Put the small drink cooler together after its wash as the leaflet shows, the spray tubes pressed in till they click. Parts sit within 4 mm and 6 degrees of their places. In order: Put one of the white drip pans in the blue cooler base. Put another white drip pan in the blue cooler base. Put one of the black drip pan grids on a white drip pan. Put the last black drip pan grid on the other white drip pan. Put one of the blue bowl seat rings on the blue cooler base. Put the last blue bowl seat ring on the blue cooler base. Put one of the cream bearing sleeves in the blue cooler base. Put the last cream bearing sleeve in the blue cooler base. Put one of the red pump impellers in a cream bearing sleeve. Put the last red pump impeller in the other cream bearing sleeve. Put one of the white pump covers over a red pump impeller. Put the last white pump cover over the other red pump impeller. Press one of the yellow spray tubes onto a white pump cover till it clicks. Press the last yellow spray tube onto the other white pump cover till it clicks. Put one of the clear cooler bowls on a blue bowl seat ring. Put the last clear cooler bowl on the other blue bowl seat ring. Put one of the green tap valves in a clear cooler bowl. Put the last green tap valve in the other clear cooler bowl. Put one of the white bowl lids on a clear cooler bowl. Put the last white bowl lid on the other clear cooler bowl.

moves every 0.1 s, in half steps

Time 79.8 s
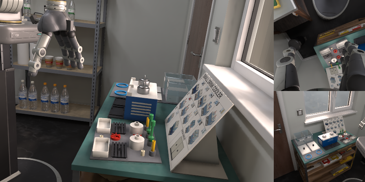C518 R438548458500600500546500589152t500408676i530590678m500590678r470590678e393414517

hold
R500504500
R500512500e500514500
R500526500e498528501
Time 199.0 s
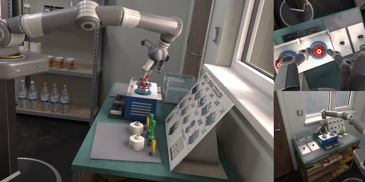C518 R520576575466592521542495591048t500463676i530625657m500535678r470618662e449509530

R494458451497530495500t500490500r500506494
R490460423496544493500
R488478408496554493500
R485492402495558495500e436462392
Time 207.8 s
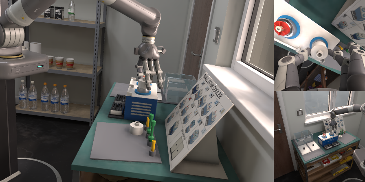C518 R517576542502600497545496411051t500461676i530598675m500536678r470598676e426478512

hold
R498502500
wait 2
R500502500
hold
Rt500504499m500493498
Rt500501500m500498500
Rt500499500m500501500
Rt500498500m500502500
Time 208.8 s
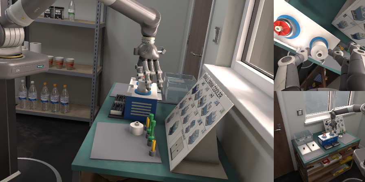C518 R517576542502600497545496411052t500461676i530598675m500536678r470598676e426478512

Rt500496500m500503500
Rt500495500m500504500
Rt500495500i500513492m500505500r500513492
Ri500516490r500519487
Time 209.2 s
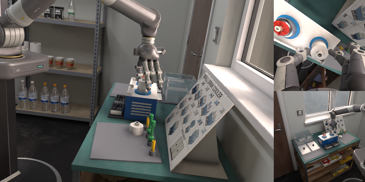C518 R517576542502600497545496411061t500456676i530601674m500541678r470601674e426478512

Ri500516490r500519487
Ri500515489r500514489
Ri500510491m500501500r500509493
Ri500506494
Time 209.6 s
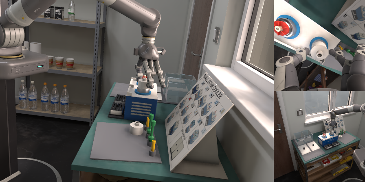C518 R517576542502600497545496411065t500455676i530621661m500543678r470621660e426478512

Ri500504496r500503498
hold
Ri500505496
R495500497t500499500i500505496m500501500
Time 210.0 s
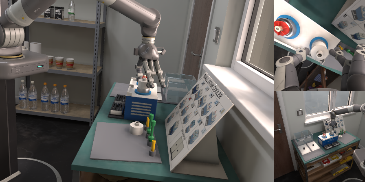C518 R517576542502600497545496411065t500455676i530621661m500543678r470625657e426478512

R473500483500508500500i500505496
R449498463500516500500i500502498
R442496434500524500500t500499500r500500499e447468464
R450500409502532500500e450478461
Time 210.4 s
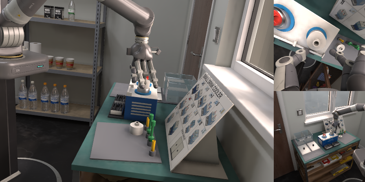C518 R508576534502600496535496406066t500454676i530624657m500544678r470624658e418473507

R482508397501538502500r500502498e474498465
R514518394501538502500
R527546406501532502500
R528574420500526502500
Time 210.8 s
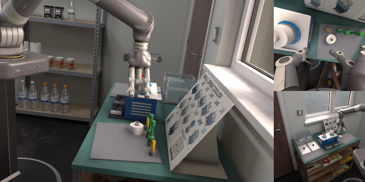C518 R508581512500600498508498400067t500454676i530625657m500544678r470623659e417476500

R523588432500524500500
R517590438500522498500e528558468
R510572453499516498500e519546474
R504548468498512500500
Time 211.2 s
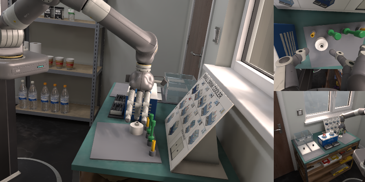C518 R512598499499600498493498400067t500454676i530625657m500544678r470623658e423488494

R499524485
hold
R500502498
hold
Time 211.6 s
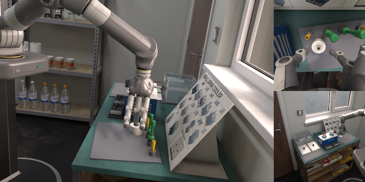C518 R512603496499600498489498401067t500454676i530625657m500544678r470623658e424490493

hold
hold
hold
R500518502
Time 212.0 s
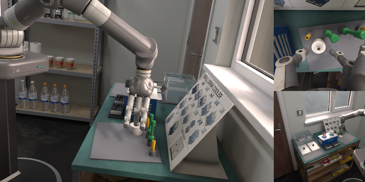C518 R512603496499600497489497401067t500454676i530625657m500544678r470623658e424490493

R501538502
R501544502
R502538500
R500522500
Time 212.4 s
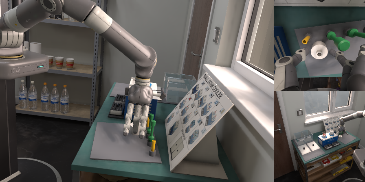C518 R512612496499600498489497401067t500454676i530625657m500544678r470623658e427494492

hold
hold
Rt500504500m500496500r500502498
Rt500511500m500489500
Rt500503500i500498501m500495500r500501499
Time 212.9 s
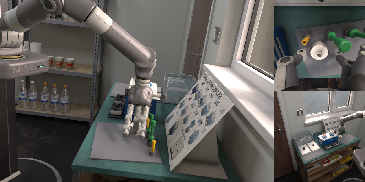C518 R512612496499600497489497401055t500459676i530624657m500538678r470623659e427495492

Rt500502500i500500499m500498500r500502498
Rt500505500i500501499m500495500
Rt500505500m500495500
Rt500501500m500499500
Rt500502500i500498502m500495499r500502498
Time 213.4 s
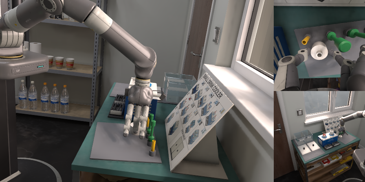C518 R512612496499600497489497401053t500461676i530625656m500537678r470622660e427495492

Rt500505499i500494505m500490498r500498501
Ri500493506r500494505
Rt500507499i500492506m500490498r500492506
Ri500492506r500494504
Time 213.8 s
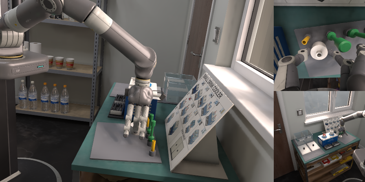C518 R512612496499600497489497401051t500461676i530618662m500535678r470614666e427495492

Ri500492506r500496503
Ri500492505r500499500
Ri500492505r500501499
R500496500i500492505
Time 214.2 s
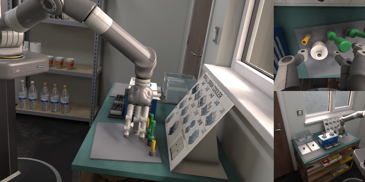C518 R512612496499600498489497401050t500461676i530607670m500535678r470608670e427495492

R501468504i500492505r500495503
R501434511500498500500i500492504
R502406527500492498500i500492504e478452515
R503394546500486500500e478450521
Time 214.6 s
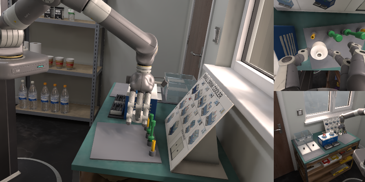C518 R513596501500600498493498400050t500461676i530597675m500535678r470603673e424488495

R506394561500482502500e484452533
R506402576500480502500e488458540
R507406580500480500500
R507406580500478500500
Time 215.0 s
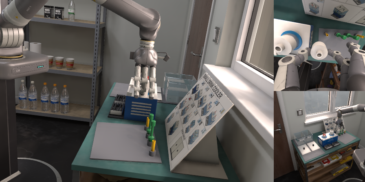C518 R514577515501600497506497400050t500461676i530596676m500535678r470603673e420477503

R506410584501476502500
R507420588501476502500
R510446603500472500500e513492540
R509472613500468500500e523502541
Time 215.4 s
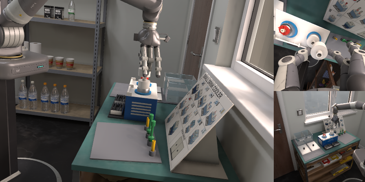C518 R516559539501600497529497404050t500461676i530595676m500535678r470603673e421472513

R510498620500468502500e531512543
R512512620500468500500
R510522618502468500500
R508528609502470500500
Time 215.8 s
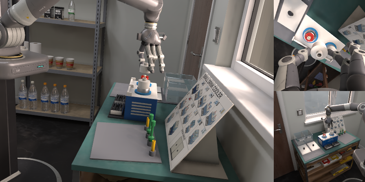C518 R518562565501600498552498415050t500461676i530595676m500535678r470603673e428476523

R507532582500476498500
R504528550500486498500
R501518523502494500500
R502508509
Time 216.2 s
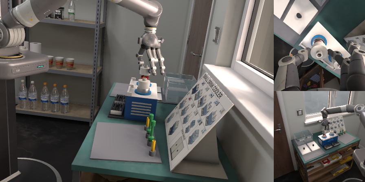C518 R519568575501600498560498420050t500461676i530595676m500535678r470603673e433480529

R501502502500500498500
hold
hold
hold
hold
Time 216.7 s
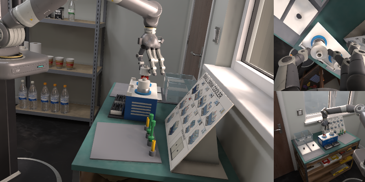C518 R519568575502600498560497420050t500461676i530595676m500535678r470603673e433480529

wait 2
R500504500
R500510500
R498516500
R498520500e508512492
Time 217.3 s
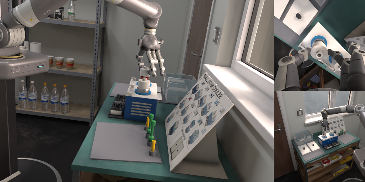C518 R519570575502600498560497420050t500461676i530595676m500535678r470603673e434480529

R500520500
R500520500
R500514500
R500512500
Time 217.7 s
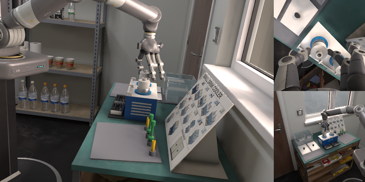C518 R519574575502600498560497420050t500461676i530595676m500535678r470603673e435483528

R500510500
R500508500
R498504500
R499502498
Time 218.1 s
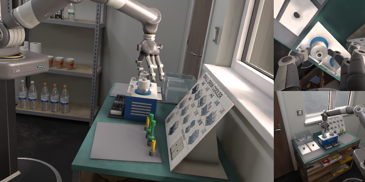C518 R519576575502600498560497420050t500461676i530595676m500535678r470603673e435483528

hold
R500502500
hold
hold
R500502500500500502500t500505499i500499500m500493499r500499500
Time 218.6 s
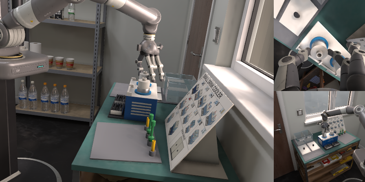C518 R519576575502600498560497420050t500461676i530595676m500535678r470602673e435483528

Rt500502500i500499500m500498500
Rt500499500i500501500m500501500r500501500
Rt500498500i500501500m500502500
Rt500496500m500503500
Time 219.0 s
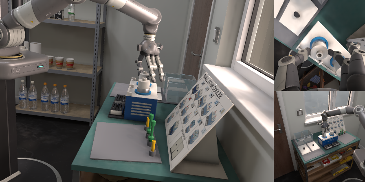C518 R519576575501600498560498420054t500460676i530596676m500537678r470604673e436484528

R500500500t500495500m500504500
Rt500494500i500514492m500506500r500510493
Rt500496500i500517491
Ri500519488r500509493
